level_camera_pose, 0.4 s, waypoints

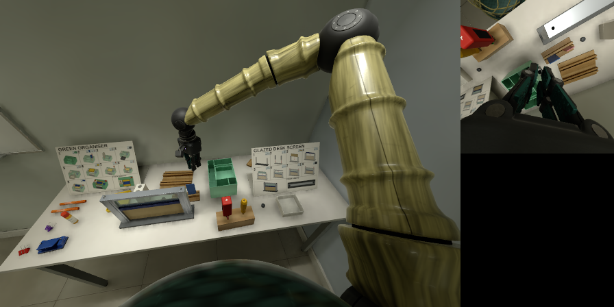R -165 505 493, 0 100 1, -80 0 60, 10. Base. Camera 824, 0 66 75, 100 0 0
R459626373500600501420500560010 B500500500

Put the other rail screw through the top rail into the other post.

R446629361500600500408500539000
